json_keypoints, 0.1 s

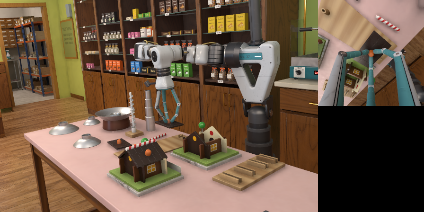R 465 -229 119, -3 2 -100, -98 19 4, 15, tips 0 -13 199, 12 7 199, -12 7 199. Base. Camera 1569 654 502, -75 -63 -22, -63 77 -8
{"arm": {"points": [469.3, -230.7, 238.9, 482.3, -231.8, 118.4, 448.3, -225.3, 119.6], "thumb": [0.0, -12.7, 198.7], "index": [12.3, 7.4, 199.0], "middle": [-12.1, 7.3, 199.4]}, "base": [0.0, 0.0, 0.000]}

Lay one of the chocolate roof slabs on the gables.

{"arm": {"points": [475.5, -190.3, 282.2, 480.7, -201.1, 162.4, 461.9, -193.9, 162.6], "thumb": [0.0, 0.7, 193.7], "index": [-6.0, -3.2, 191.0], "middle": [6.5, -4.1, 191.4]}, "base": [0.0, -0.1, 0.000]}
